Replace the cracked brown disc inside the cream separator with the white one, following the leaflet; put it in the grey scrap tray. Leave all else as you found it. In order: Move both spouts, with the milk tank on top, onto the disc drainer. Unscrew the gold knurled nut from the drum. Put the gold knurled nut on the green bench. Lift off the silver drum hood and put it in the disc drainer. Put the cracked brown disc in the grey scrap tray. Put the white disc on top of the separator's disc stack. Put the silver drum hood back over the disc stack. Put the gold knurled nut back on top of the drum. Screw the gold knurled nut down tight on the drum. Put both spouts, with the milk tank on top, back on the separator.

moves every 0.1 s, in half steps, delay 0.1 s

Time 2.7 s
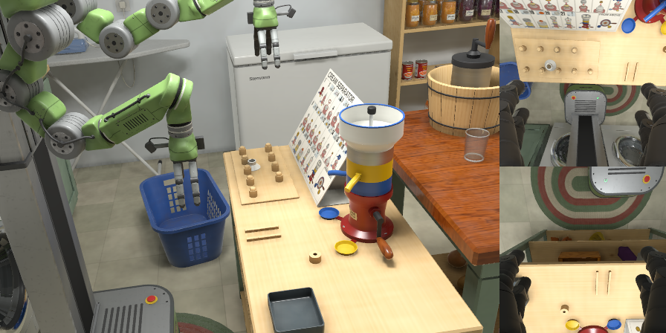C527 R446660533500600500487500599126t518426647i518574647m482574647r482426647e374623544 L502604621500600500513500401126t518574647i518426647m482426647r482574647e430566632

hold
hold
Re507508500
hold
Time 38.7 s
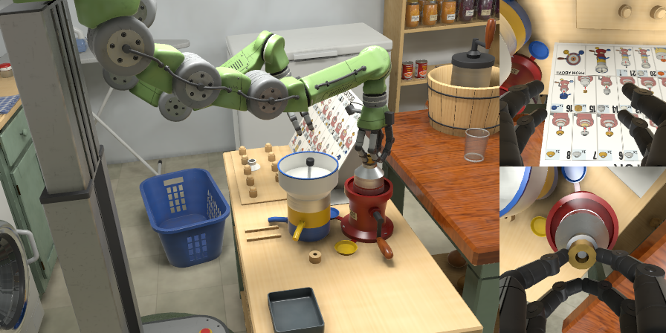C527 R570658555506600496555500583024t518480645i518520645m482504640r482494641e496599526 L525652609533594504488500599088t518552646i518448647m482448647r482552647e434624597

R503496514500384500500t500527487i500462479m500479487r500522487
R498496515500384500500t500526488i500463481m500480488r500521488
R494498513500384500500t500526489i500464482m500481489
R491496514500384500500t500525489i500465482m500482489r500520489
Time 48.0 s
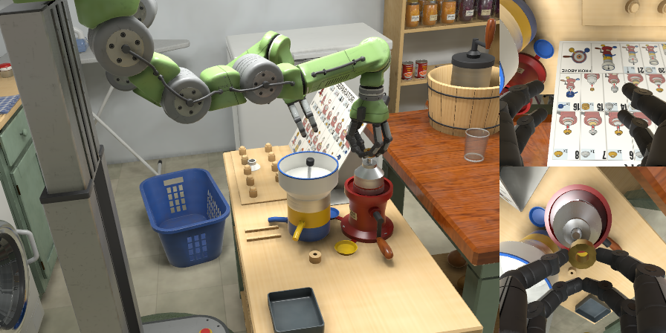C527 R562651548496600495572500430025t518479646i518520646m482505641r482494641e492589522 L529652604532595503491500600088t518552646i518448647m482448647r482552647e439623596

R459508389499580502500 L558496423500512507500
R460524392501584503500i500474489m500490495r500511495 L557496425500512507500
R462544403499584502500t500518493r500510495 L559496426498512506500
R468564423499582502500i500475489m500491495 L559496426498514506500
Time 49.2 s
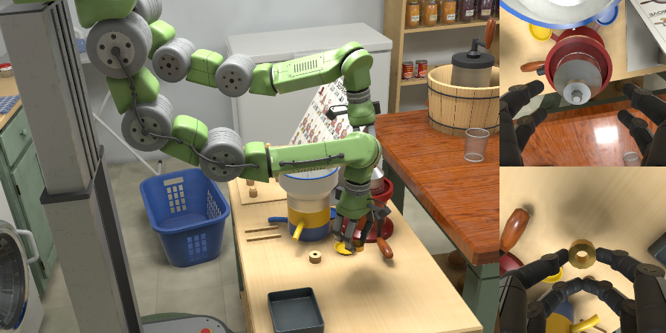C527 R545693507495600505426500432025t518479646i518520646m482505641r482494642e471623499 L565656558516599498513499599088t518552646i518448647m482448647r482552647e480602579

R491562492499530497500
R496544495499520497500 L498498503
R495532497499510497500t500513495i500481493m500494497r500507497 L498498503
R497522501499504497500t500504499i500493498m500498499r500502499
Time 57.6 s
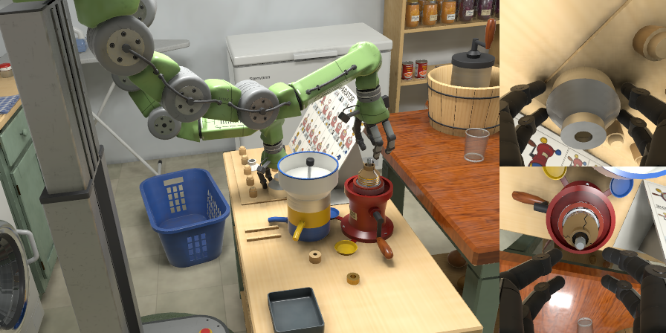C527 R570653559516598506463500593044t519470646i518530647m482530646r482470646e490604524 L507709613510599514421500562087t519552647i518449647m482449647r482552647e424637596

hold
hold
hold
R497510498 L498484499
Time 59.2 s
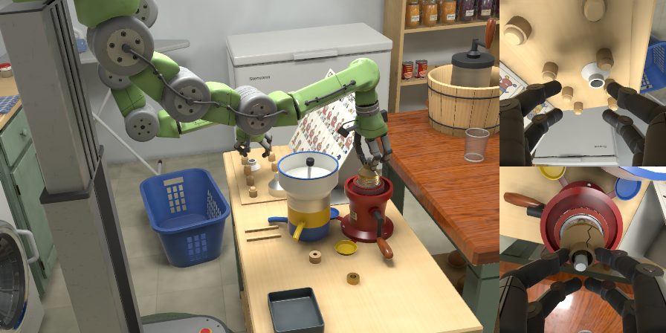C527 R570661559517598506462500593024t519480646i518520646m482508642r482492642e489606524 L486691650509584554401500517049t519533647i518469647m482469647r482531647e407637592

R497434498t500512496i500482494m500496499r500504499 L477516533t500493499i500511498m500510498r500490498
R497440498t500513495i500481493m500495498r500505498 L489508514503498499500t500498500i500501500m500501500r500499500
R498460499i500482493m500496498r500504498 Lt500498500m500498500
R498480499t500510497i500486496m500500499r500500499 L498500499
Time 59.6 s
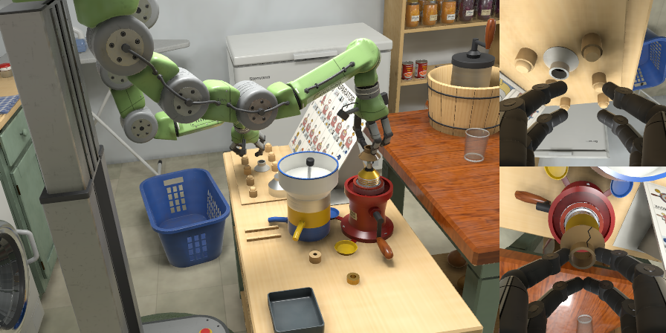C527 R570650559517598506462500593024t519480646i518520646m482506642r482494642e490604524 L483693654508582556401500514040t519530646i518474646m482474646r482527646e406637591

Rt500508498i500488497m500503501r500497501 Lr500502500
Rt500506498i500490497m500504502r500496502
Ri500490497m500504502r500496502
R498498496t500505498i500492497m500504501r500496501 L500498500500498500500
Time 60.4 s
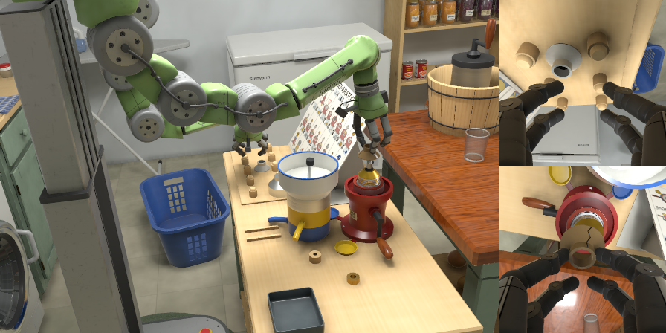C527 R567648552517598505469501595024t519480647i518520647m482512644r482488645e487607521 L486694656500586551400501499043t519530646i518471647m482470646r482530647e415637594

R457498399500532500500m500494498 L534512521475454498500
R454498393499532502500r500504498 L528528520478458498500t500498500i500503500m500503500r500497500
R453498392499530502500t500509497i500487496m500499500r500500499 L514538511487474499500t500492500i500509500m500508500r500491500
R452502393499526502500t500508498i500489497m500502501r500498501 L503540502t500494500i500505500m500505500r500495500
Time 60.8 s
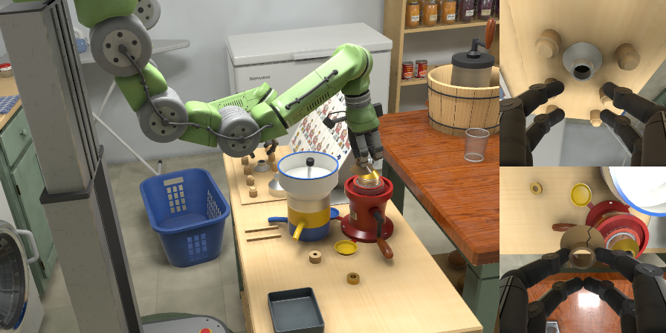C527 R559648532518598502489500599024t519480647i518520647m482507643r482493643e479614512 L492698660489592537404500471040t519528646i518472647m482471646r482529647e429636601

R446510395499522502500t500507498i500491497m500504501r500496502 L498534499t500491497i500514496m500514496r500486496
R442520397499520502500t500506498m500504501 L498524496t500499500i500502500m500502500r500498500
R441532403498520503500t500505498i500492498m500504501r500496501 L498512496t500502501i500499501m500503501r500497501
R438544411498520503500i500493498m500503501 Lt500497500i500506499m500504500r500496500
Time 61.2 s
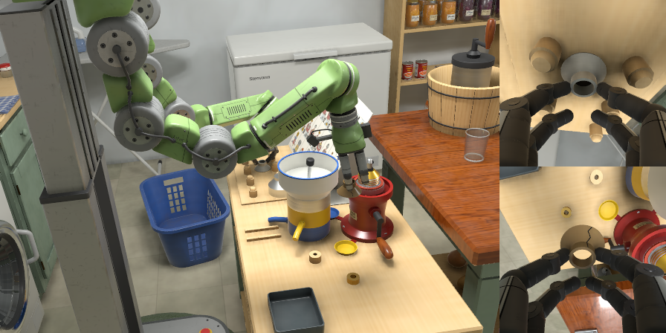C527 R545652507518598499508500600025t519479647i518520647m482511644r482489644e464623501 L492706660488593536405499470029t518523646i518478646m482480646r482520646e431637603

R434558420499518502500i500492497m500501500 Lt500481493i500528488m500526489r500474488
R431568430499518502500t500508498i500488496m500497499r500503499 Lt500468484i500543474m500541475r500459474
R430572439499514502500t500510497i500485495m500493498r500507498 L499488502t500469484i500542475
R430576446497508501500t500512496i500484494m500493497r500508497 L497476501t500472487i500538479m500523486r500477487
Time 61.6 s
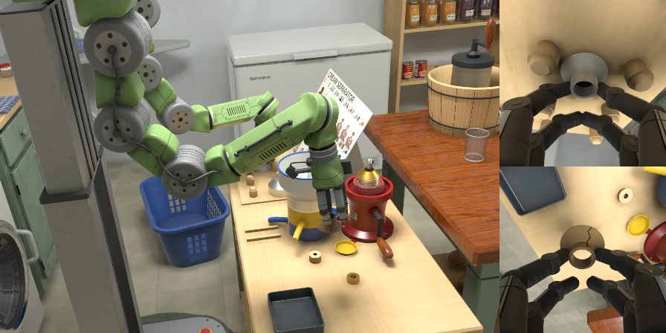C527 R532664493517598497520500598024t519480647i518520647m482511644r482489644e452630497 L492705660488593536405500470022t518519645i518482645m482495640r482505640e431637603

R430580451t500511496i500485495m500496498r500504498 L498458499t500476490i500534483m500519490r500481491
R430580451500502500500t500509497i500488496m500501500r500499500 L498446499t500479491i500531485m500516492r500484492
R436574452t500507498i500490497m500504501r500496501 L500454500t500481493i500529487m500514494r500486494
R441568458t500506498i500491497m500504502r500496502 L498470499t500484494i500526489m500511495r500489495
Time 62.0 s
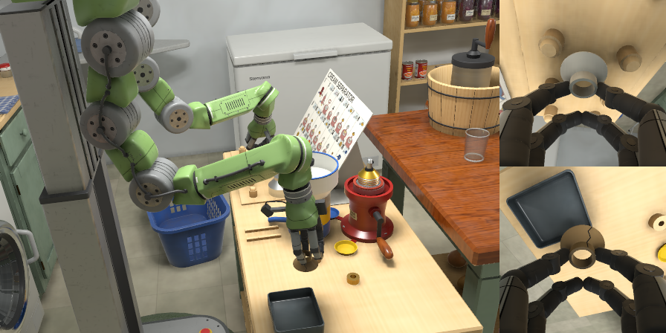C527 R517682482517598496522500597024t519480647i518520647m482508642r482492643e434636496 L492696660489593536405500470022t518519645i518481646m482494641r482505641e430636602

R455550469 L498484499t500485495i500523491m500509496r500492496
R472530480 Lt500487495i500520492m500507497r500494497
R486514491 Lt500488496i500518493m500504498r500496498
Lt500489497i500516495m500503499r500498499
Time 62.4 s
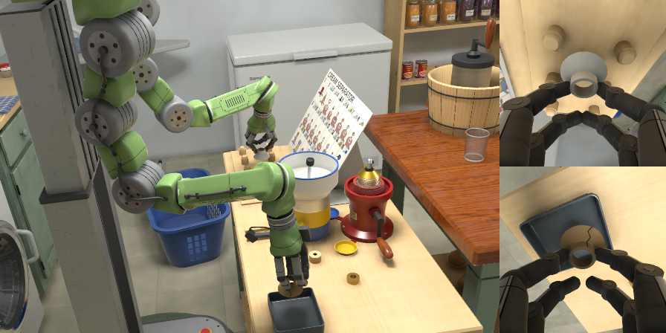C527 R509692476517598496522500597024t519480647i518520647m482511644r482489644e424638498 L492693660489593536405500470023t518520646i518481646m482494642r482505642e431635602

Lt500490497i500515495m500502499r500499500
Lt500490497i500513496m500501500r500499500
R498500499 L498498499500502500500t500492498i500511497m500499501r500501501
R496508491 L503490492500510500500t500493498i500510497m500497501r500502501
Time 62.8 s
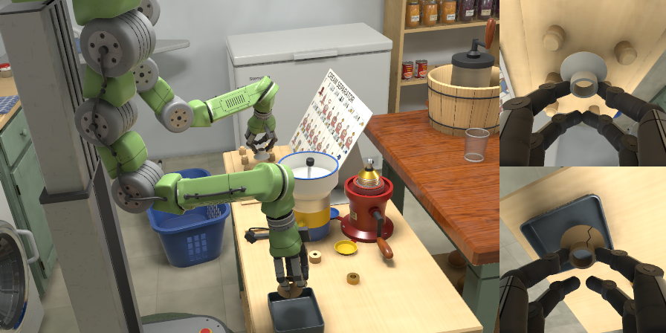C527 R509692476517598496522500597024t519480647i518520647m482511644r482489644e424638498 L492693660489593536404500471024t518520647i518481646m482493643r482507643e431635602

R497520482 L508484484500522500500t500494498i500509497m500497501r500503501
R498538477 L509480478500530500500t500496498i500507498m500496501r500505501
R498552477e502504501 L510476473500534500500i500506499m500495502r500505502e478492486
R497550486e502500501 L513474473500536500500i500507498m500497501r500503501e488494493
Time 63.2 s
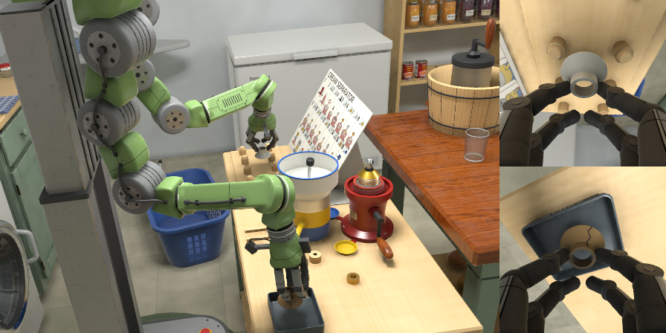C527 R509698472517599496522500598024t519480647i518520647m482511644r482489644e425638498 L494690656495593537401500488024t518521647i518481647m482489644r482510644e428636601

R498536496t500505499i500493498 L512474474500536500500t500492498i500511496m500503499r500496499
R497526501t500502500i500498500 L512474474501536498500t500489497i500516494m500509496r500491496
R497520501t500499500i500501500 L512476474500534500500t500488496i500517494m500509496r500491496
Rt500499500i500501500m500502500r500498500 L512476474500534500500r500494498
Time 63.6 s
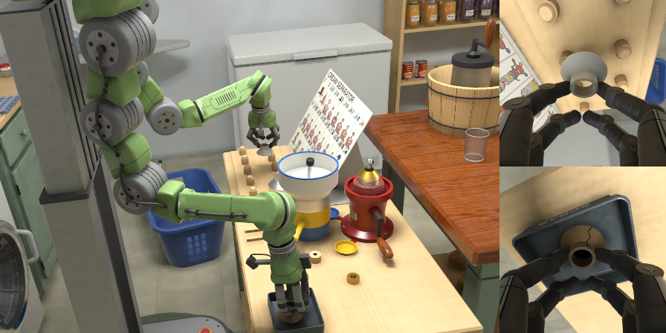C527 R509706471517599496522500597026t519479647i518521647m482511644r482489644e425638498 L498684650506592538401500515023t518520646i518481646m482492643r482507642e424635598

R498502499t500498499i500502499m500503500r500497500 L512476474498536499500t500490497i500514495m500502500r500499500
Rt500498499m500503500r500497500 L512474474498536499500t500492498i500512497m500500501r500501501
R500496500t500495500i500505500m500508501r500492501 L512474474500536500500t500493498i500511497m500499501r500502501
R500480500t500492500i500508500m500514501r500486501 L512476474500536500500t500494498i500509497m500497501r500503501
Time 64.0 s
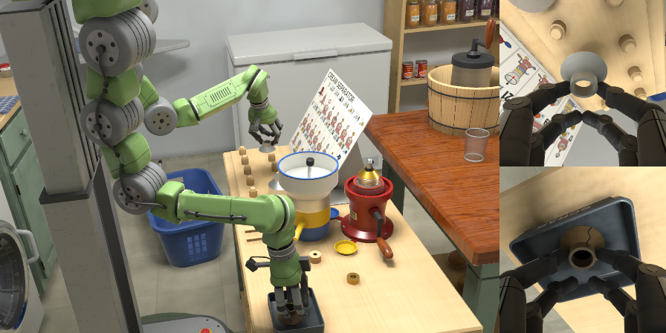C527 R509707471517598496522500597030t519476646i518523646m482514644r482486644e425639498 L501679644516593534409500542024t518520647i518481647m482492643r482507643e420634596

R500466500500498500500t500494500m500514501r500487501 L512474474500536500500t500495499i500507498m500496502r500504502
R499458502500490500500t500497500i500504500m500510501r500490501 L513472473500534500500t500496499i500506499m500495502r500505502
R501456503500478500500t500501500i500501500m500504501r500496501 L515470469500532500500i500505499m500495502r500505502
R507462507499468502500i500499500 L520466461498534499500t500497499
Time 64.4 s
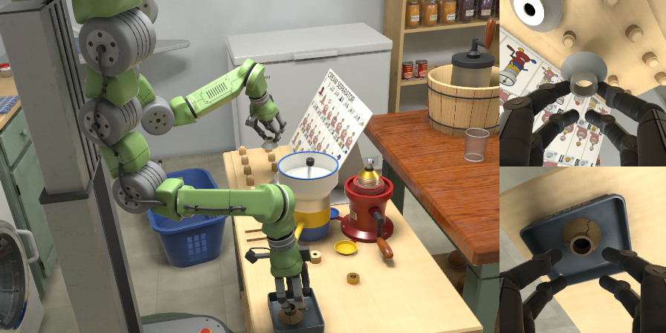C527 R509700471517598497517500599044t519470647i518530646m482528646r482472646e425638498 L504673638524592529424499564025t518521647i518480647m482488645r482511645e418633596

R518470516498456503500 L527458453498536499500i500504498m500497500r500503500
R533484530498434503500 L532456449500536500500i500504499m500498500r500502500
R545494541496414502500 L534458446500536500500t500497499
R548500544495400504500 L536462447500536500500t500495498i500508498m500503499r500497499
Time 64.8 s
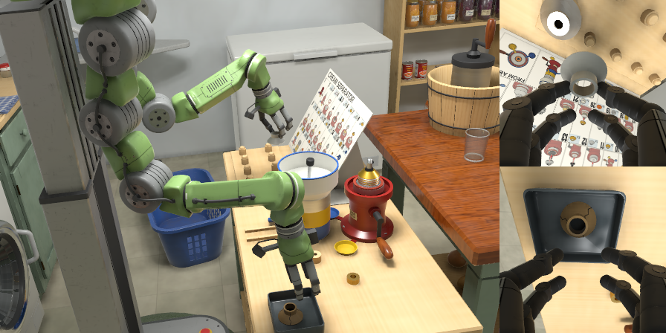C527 R516695478515599502466503594042t519471647i518529646m482529646r482471646e432637496 L512663626532592521447499585025t518521647i518480647m482485646r482515646e421631596

R548502544495394504500 L536464447498536499500t500493498i500512496m500506498r500494498
R548502544498392503500 L538466448497536501500t500492498i500512496m500507498r500493498
R548500544498392503500 L538468448500536500500
R548500544496394502500e539492499 L540472447500536500500t500493498i500510497m500501500r500499500e533476500
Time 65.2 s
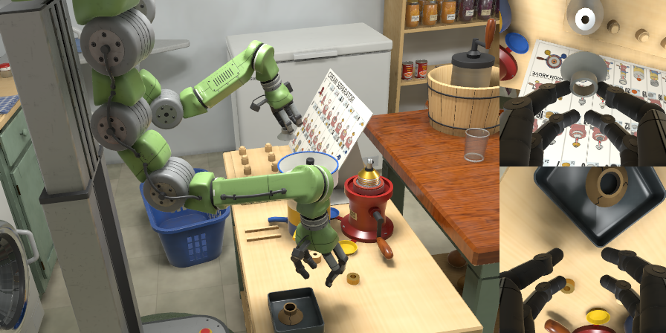C527 R526696487508599508412503548042t519471647i518529646m482529646r482471646e443635494 L520656615536593512469499595024t518520647i518481647m482490644r482509644e426630597

R546502543496398502500 L543474447498536499500t500495498i500508498m500498501r500502501
R548504544498414503500 L543476447498536499500t500496498i500506498m500496501r500504501
R546506543497434501500 L546478446498534499500i500505498m500495501r500505501
R539510539497450501500 L549482446498534499500t500497499m500496501r500504501
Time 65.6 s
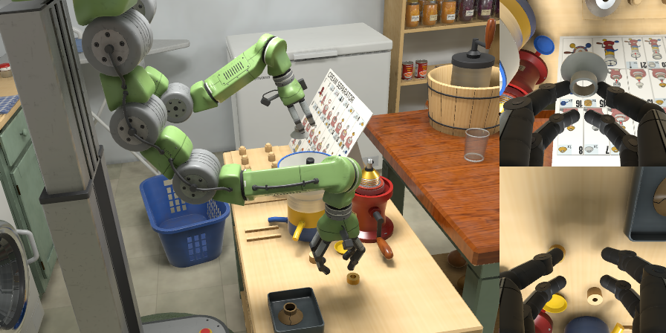C527 R536697496499600508402501480042t519471647i518529646m482529646r482471646e458632495 L530651603537593502496499600024t518521647i518481647m482489645r482511645e435625596

R530514531500462500500 L553484443498530499500t500495499i500507498m500499500r500501500
R523514524500476500500 L562484433498518499500t500492498i500513496m500506498r500494498
R519512519498486499500 L573480423t500489497i500516495m500509497r500491497
R510506511 L580480416t500490497i500515495
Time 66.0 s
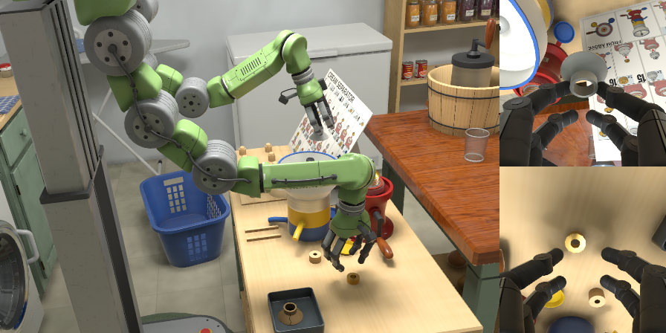C527 R544700503496600506411499455042t519471647i518529646m482529646r482471646e469628498 L545648586537593495514500599023t518520647i518481647m482491644r482508643e451620593

R501500503501500498500 L580484411t500492497i500512496m500502499r500498499
L570490419t500494498i500509497m500497501r500503501
L559496429t500495499i500507498m500495502r500505502
L553504434t500496499i500506498m500495502r500505502
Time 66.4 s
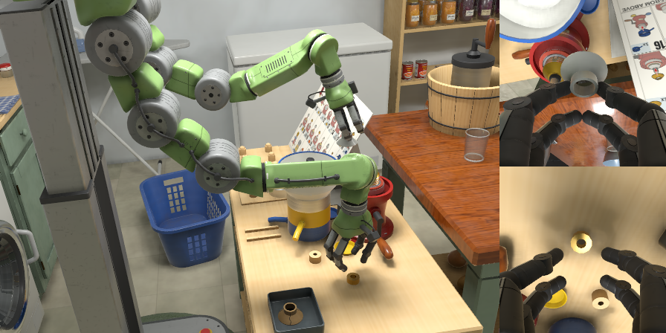C527 R544701503497600506411500454042t519471647i518529646m482529646r482471646e469628498 L562646568537593495513500599024t518521647i518481647m482490644r482509644e467612585

L549508438t500496499i500505499m500495502r500505502
L537508450t500496499i500504499m500496501
L525506468t500497499i500503499r500503501
L511502486m500498500
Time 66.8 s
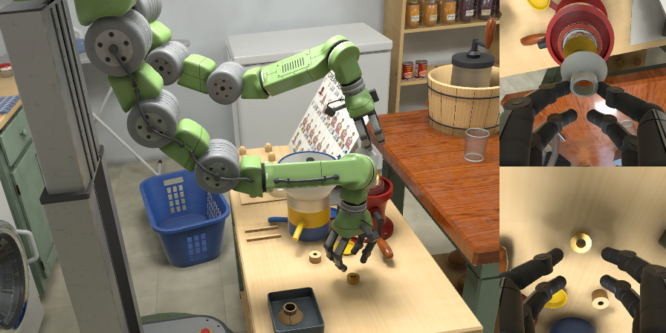C527 R544701503497600506411500454042t519471647i518529646m482529646r482471646e469628498 L570648557537593495513500599025t518521647i518481647m482486646r482513646e473608580

Li500504499
L496498502t500496498i500506498m500501499r500499499
Lt500495498i500508498m500504499r500497499
Lt500494498i500510497m500505499r500495498
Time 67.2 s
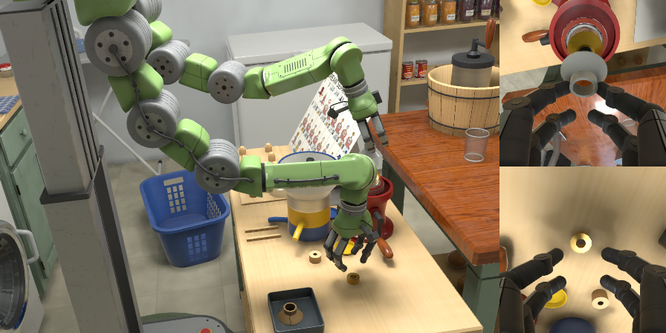C527 R544701503497600506411500454042t519471647i518529646m482529646r482471646e469628498 L571648556537593495513500599024t518521647i518480647m482485645r482514645e475607579

Lt500491497i500514495m500508497r500492497
R499500502 L498500503t500490497i500515495m500507497r500493497
Li500513496m500504499r500496499
Lt500492498i500511497m500500501r500500501
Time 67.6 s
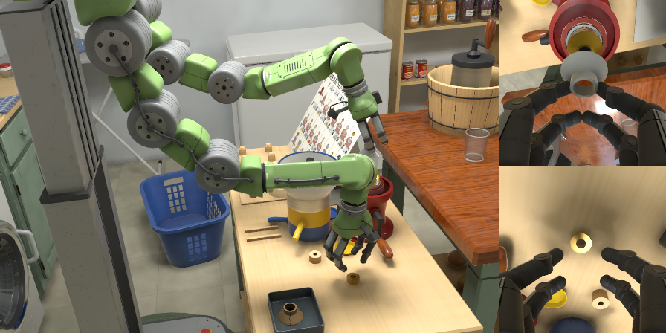C527 R544701504497600506411500455042t519471647i518529646m482529646r482471646e469628498 L571648556537593495513500599023t518520646i518481647m482493643r482507643e474607579

Lt500494498i500509497m500498501r500502501
Lt500495498i500508497m500496501r500504501
Lt500496499i500506498m500495501r500505501
R499506502e504514500 L499504502t500497499i500505499m500495502r500505502e506510499
R498518503 L499516502t500496499i500506498m500498501r500502501
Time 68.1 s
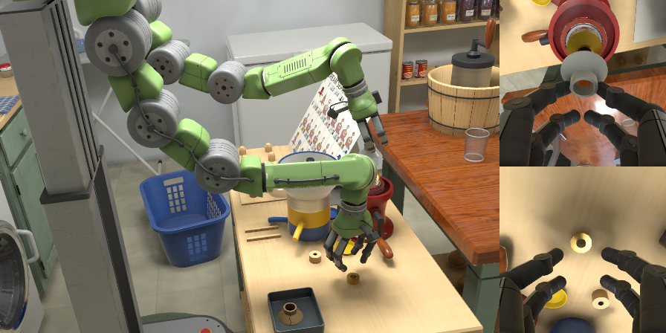C527 R544701504497600506411500455042t519471647i518529646m482529646r482471646e469628498 L571648556538593495513500599024t518520647i518481647m482489644r482510644e474607579

R497528505 L499530502t500494498i500509497m500501499r500498499
R500534504 L499544502500502500500
R496538502t500506500i500495500m500495500r500505500 L497552501m500502499r500498499
R496532502t500511500i500489500m500489500r500511500 L497540501t500493498i500510497m500502500r500498500
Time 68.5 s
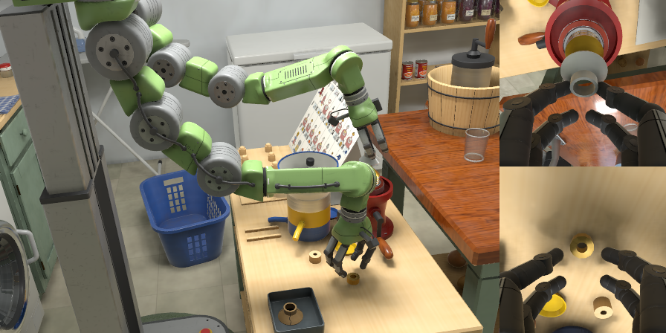C527 R544707504496600506411500454042t519471647i518529646m482529646r482471646e470630498 L571655556537593495514500599024t518520647i518481647m482488644r482511644e474610579

R497520501t500505499i500493499m500493499r500507499 L497526501t500497499i500505499m500501500r500499500
R497508501t500515495i500477492m500477492r500523492 L496520502t500501500i500501500m500499500r500501500
Rt500527487i500462480m500464480r500537480 L496514502i500499500m500498500r500502500
Rt500534481i500455471m500460473r500540473 Lt500502500i500498500m500497500r500503500
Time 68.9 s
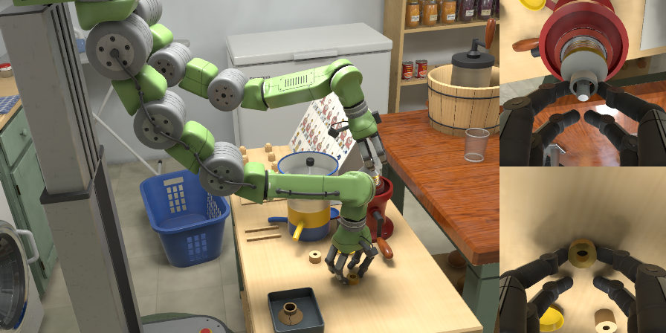C527 R544712504497600506411500455026t519479646i518521646m482516644r482484645e471630498 L571662556537593495514500599025t518521647i518480647m482489644r482510644e473612580

Rt500531483i500458474m500475484r500525483 Lt500502500i500498500m500496500r500504500
Rt500531485i500458476m500475486r500525486 Lt500503500i500497500m500496500r500504500
R499492502t500529486i500459477m500477487r500523487 Lt500508500i500492500m500488502r500513502
R497482501i500460478m500478487r500522487 Lt500506500i500492500m500487502r500515502
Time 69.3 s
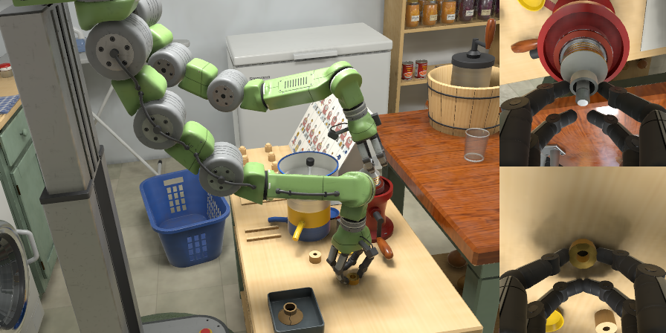C527 R544712504497600506411500455024t519481645i518520645m482505640r482495640e471630498 L571663556537593495514500599030t518524647i518478647m482485644r482514644e473613580

R497466501t499527488i500462480m500480488r500521488 Lm500488502
R497448501t499525489i500464482m500481490r500519489 Lr500507501
R499446502i500465483m500483490r500518490
R497460501t500523490i500467484m500484491r500516491 Lm500498500
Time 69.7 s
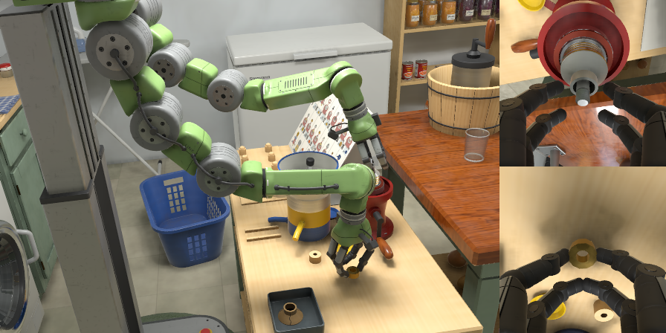C527 R544705504497600506411500454024t518480646i518520645m482505641r482495641e469630498 L571663556537593495514500599044t518530647i518470647m482472646r482528646e473613580

R499476502t500522491i500468485m500485492r500515492 Lr500501500
R499488502i500469486m500486493r500514493
Rt500521491m500487493
Ri500470487r500513493
